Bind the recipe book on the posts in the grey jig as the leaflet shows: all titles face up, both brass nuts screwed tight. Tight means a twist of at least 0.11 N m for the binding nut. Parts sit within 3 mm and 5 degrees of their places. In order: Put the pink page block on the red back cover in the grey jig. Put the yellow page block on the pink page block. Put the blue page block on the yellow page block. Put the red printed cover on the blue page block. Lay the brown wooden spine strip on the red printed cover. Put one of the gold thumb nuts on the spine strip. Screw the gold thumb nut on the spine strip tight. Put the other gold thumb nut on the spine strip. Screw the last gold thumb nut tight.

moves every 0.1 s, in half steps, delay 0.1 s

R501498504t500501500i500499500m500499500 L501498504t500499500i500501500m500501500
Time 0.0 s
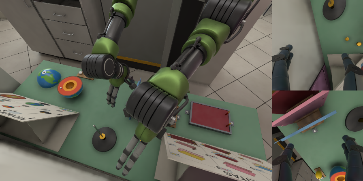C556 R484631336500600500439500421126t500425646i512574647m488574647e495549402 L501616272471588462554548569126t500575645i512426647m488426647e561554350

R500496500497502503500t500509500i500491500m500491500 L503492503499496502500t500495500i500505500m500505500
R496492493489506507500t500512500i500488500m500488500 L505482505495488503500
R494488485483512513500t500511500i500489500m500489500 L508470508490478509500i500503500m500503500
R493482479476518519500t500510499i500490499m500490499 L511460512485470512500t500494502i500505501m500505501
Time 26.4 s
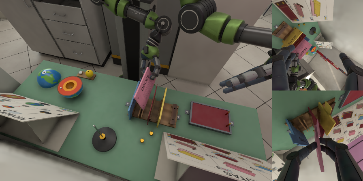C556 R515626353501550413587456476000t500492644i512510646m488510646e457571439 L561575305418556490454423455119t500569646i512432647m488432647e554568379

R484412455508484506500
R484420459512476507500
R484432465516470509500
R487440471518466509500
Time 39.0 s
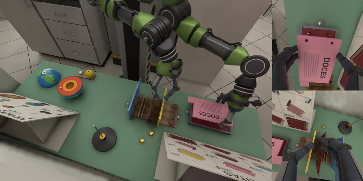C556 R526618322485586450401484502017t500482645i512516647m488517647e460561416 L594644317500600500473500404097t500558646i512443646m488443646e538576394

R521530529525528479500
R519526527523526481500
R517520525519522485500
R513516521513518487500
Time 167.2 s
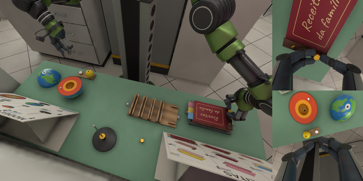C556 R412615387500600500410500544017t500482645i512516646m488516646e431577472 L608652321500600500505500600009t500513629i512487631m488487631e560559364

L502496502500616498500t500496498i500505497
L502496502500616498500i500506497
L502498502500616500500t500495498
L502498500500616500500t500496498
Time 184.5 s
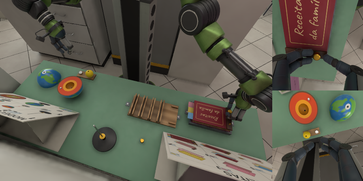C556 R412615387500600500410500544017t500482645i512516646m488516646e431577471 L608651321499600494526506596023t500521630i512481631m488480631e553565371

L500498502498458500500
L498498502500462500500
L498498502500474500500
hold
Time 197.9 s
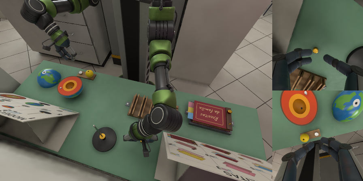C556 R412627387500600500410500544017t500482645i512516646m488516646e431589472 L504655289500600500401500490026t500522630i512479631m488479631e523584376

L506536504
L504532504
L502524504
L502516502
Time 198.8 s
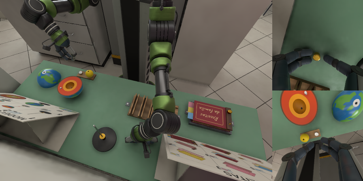C556 R412627387500600500410500544017t500482645i512516646m488516646e431589472 L505663290500600500401500489025t500522630i512479631m488479631e523584375

Lt500496500i500504500m500505500
Lt500495500i500505500
Lt500495500i500505500m500505500
Lt500495500i500505500m500505500
Lt500495500i500505500m500505500
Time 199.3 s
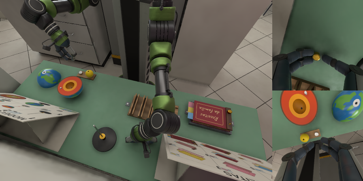C556 R412627387500600500410500544017t500482645i512516646m488516646e431589472 L505663290500600500401500490017t500518629i512483631m488483631e523584375

Lt500495500i500505500m500505500
Lt500495500i500505500m500506500
Lt500499499i500501499m500501499
Lt500497498i500502498m500502498
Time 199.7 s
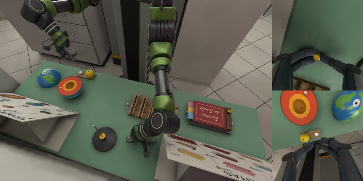C556 R412627387500600500410500544017t500482645i512516646m488516646e431589472 L505663290500600500401500490009t500514630i512487631m488488632e523584375

Lt500497497m500502497
Lt500496498i500503498m500504498
hold
hold
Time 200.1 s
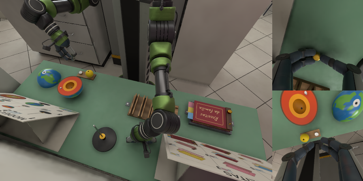C556 R412627387500600500410500544017t500482645i512516646m488516646e431589472 L505663290500600500401500490009t500513629i512487631m488488630e523584375

L500490502t500496498i500504498
L500480502500498500500t500495498m500504498
L502458502500488500500
L506438506500478500500
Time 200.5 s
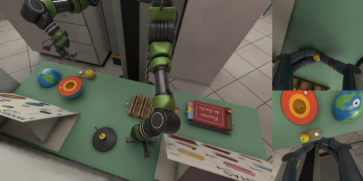C556 R412627387500600500410500544017t500482645i512516646m488516646e431589472 L505662290500600500401500489008t500513629i512487630m488488631e523584375

L517424515500466500500
L531420527500460500500
L550432540500456500500
L564448547500454500500
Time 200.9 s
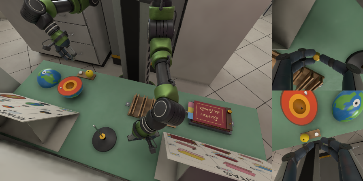C556 R412627387500600500410500544017t500482645i512516646m488516646e431589472 L508650292500600500404500472008t500513629i512487631m488488631e524586383

L573466555500454500500
L579480558500454500500
L581488560500454500500
L581492560500454498500
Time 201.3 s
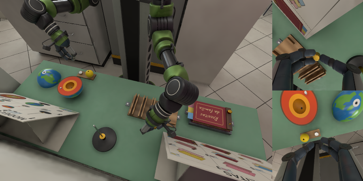C556 R412627387500600500410500544017t500482645i512516646m488516646e431589472 L518643299500600499414499449008t500513629i512487631m488488631e525589396

L581492560500456498500
L581492560500456498500
L581490560500454500500
L581490560502454500500
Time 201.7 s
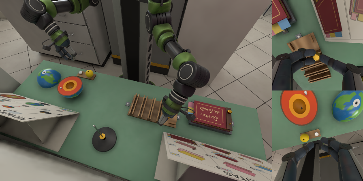C556 R412627387500600500410500544017t500482645i512516646m488516646e431589472 L535642311500600499434499425008t500513629i512487631m488488631e524590407

L583492558502454498500
L585492554500456498500
L588492546500456498500
L594492532500454498500
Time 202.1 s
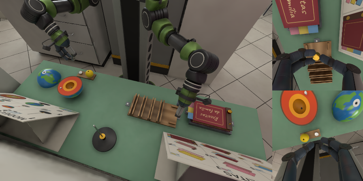C556 R412627387500600500410500544017t500482645i512516646m488516646e431589471 L549640321499600499457499410008t500513629i512487631m488488631e521590415

L595494509502454498500
L594494488502454498500
L590496464500456498500
L584496448500456498500
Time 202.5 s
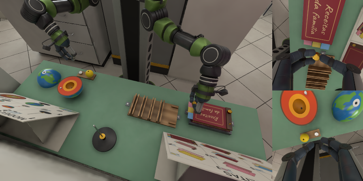C556 R412627387500600500410500544017t500482645i512516646m488516646e431589471 L566639324500600500484500401008t500513629i512487631m488488631e521590412

L577498436500456498500
L573500434500454500500
L575506438500454500500
L578514448500454498500
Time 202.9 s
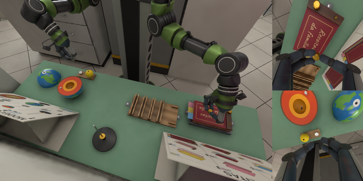C556 R412627387500600500410500544017t500482645i512516646m488516646e431589472 L578639315500600500508500400008t500513629i512487631m488488631e529590401

L576522464500458498500
L571528479500462498500
L562528493500468498500
L548524502498474498500
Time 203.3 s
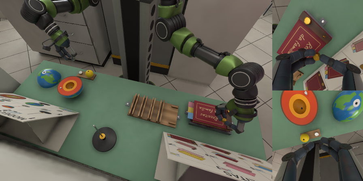C556 R412627387500600500410500544017t500482645i512516646m488516646e431589472 L592643306500600500535501406008t500513629i512487631m488488631e536587391

L534518504498482498500
L520512505500488498500
hold
L504500504
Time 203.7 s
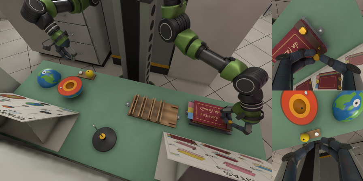C556 R412627387500600500410500544017t500482645i512516646m488516646e431589472 L601647305500600500548500412008t500513629i512487631m488488631e539586388

hold
hold
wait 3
L504498502502500502500
L510500502506500504500
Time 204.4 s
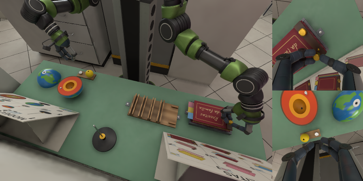C556 R412627387500600500410500544017t500482645i512516646m488516646e431589471 L601648305501600500550500413008t500513629i512487631m488488631e540586388

L514502503506500506500
L512504503506500504500
L508506504504500504500
L504506502
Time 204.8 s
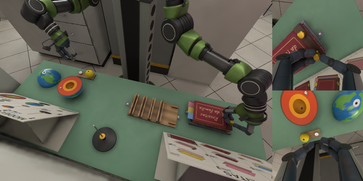C556 R412627387500600500410500544017t500482645i512516646m488516646e431589471 L603648306498600504550504413008t500513629i512487631m488488631e542585386

L500506504502500500500t500497499i500505498
L498508504
L498508502
L498508502
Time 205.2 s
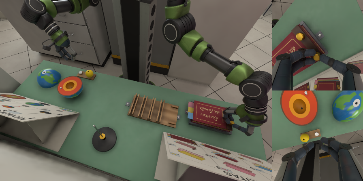C556 R412627387500600500410500544017t500482645i512516646m488516646e431589471 L604650306497600506550506413008t500513629i512487631m488488631e543585385

hold
hold
hold
L500500502494506496500t500495498i500505497m500505498
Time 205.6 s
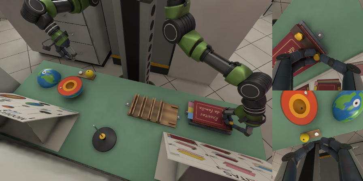C556 R412627387500600500410500544017t500482645i512516646m488516646e431589471 L604651306498600506550506413008t500513629i512487631m488488631e543585385

L500500502488516495500t500495497i500506497
L498498502488530495500
L498498502492544498500
L498498500498570500500
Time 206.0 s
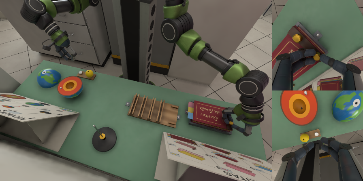C556 R412627387500600500410500544017t500482645i512516646m488516646e431589471 L604651306500600501542501409008t500513629i512487631m488488631e542586387

L498498500500596500500
L498498500498614500500
L498498500496622502500
L498498502498624502500
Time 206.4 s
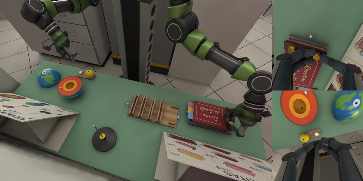C556 R412627387500600500410500544017t500482645i512516646m488516646e431589471 L604651306501600501483501401008t500513629i512487631m488488631e546584385

L498498502498624502500
L498498502498624502500
L498498502498624502500
L498496504500624502500
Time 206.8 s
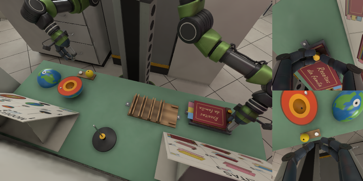C556 R412627387500600500410500544017t500482645i512516646m488516646e431589472 L603651306501600500426501433008t500513629i512487631m488488631e556578377

L498496504500624502500
L498496504502622502500
L498496504502622500500
L498496506502622500500
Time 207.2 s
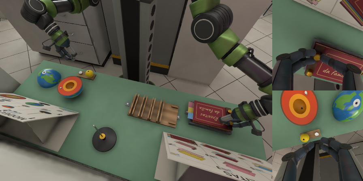C556 R412627387500600500410500544017t500482645i512516646m488516646e431589472 L603651306500600499401500511008t500514629i512488631m488488631e564569366

L498496506502624500500
L500496506502624500500
L500496506502624500500
L500496506502624500500
